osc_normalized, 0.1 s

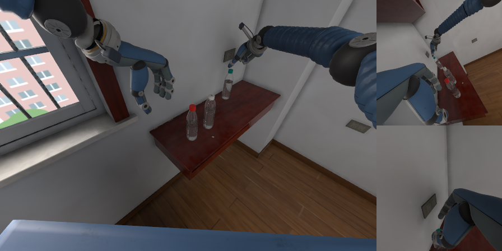R 1107 -248 1074, 37 46 -81, 82 -56 6, 29, tips 26 37 198, 27 113 200, 11 70 120, -18 64 106. L 550 136 1141, 7 -4 -100, -84 53 -8, 70, tips 26 -27 198, 37 -123 200, 7 -123 200, -22 -124 194. Camera 105 4 1440, 73 3 -69, 5 -100 0

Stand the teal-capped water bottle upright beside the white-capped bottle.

[-0.001, 0.006, -0.088, 0.000, 0.000, 0.000, 0.65, 0.000, 0.005, 0.006, -0.001, -0.025, 0.004, 0.000, 0.000, 0.000, 0.000, 0.000, 0.000, 0.000, 0.000, 0.000, 0.000, 0.000, 0.000, 0.08, 0.000, 0.000, 0.000, 0.000, 0.000, 0.000, 0.000, 0.000, 0.000, 0.000, 0.000, 0.000]
